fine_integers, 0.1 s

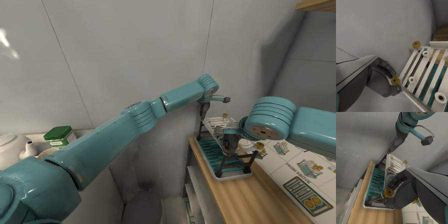R 558 29 190, 0 -1 -100, 96 29 0, 32, tips 15 23 124, 24 70 125, 7 71 125. L 729 184 189, -1 0 -100, -94 -33 1, 32, tips 16 -23 125, 24 -71 125, 6 -70 125. Base. Head 34 29. Camera 186 50 508, 73 48 -49, 55 -83 0
55762,2863,18953,18708,25154,-119,3214,1533,2339,12407,2353,7018,12542,657,7090,12534,72932,18384,18858,25617,-18125,-84,3245,1566,-2284,12460,2364,-7059,12530,641,-7000,12538,0,0,0,5882,5112

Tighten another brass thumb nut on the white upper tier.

55758,2875,18953,13222,28498,-49,3209,1543,2352,12409,2350,7028,12540,656,7121,12557,72943,18389,18858,28836,-12557,-22,3228,1573,-2245,12458,2339,-7078,12507,638,-6944,12539,-3,-7,-1,5879,5114
